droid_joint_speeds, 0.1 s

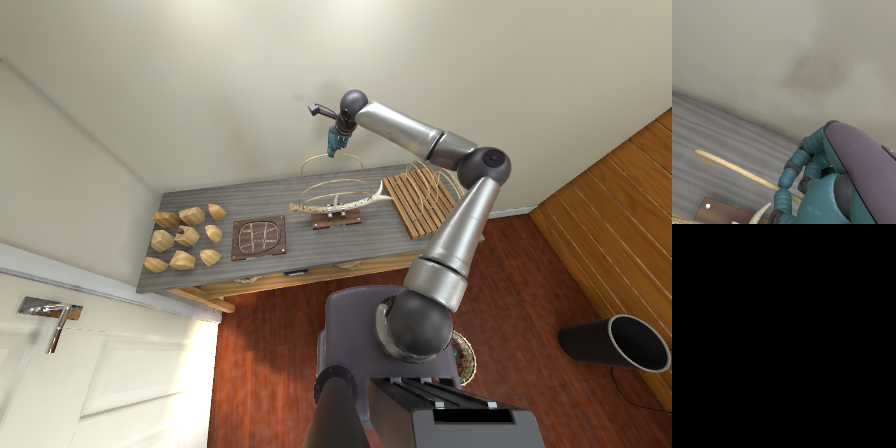R joints 30 76 89 81 96 -68 -124, 626 177 287, -28 24 -93, 96 7 -27, 0, tips 18 37 107, 19 52 108, 7 43 72, -10 40 64, -21 39 57. Torso joints 796. Base. Head 0 60. Camera 10 153 865, 50 0 -87, 0 -100 0

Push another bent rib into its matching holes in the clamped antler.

[0.00, 0.00, 0.00, 0.00, 0.00, 0.00, 0.00, 1.00, 0.000, 0.000, 0.000, 0.000, 0.000, 0.000, 0.000, 0.000, 0.000, 0.000, 0.000, 0.000, 0.000, 0.000, 0.000, 0.000, 0.000, 0.000, 0.00, 0.00, 0.00]
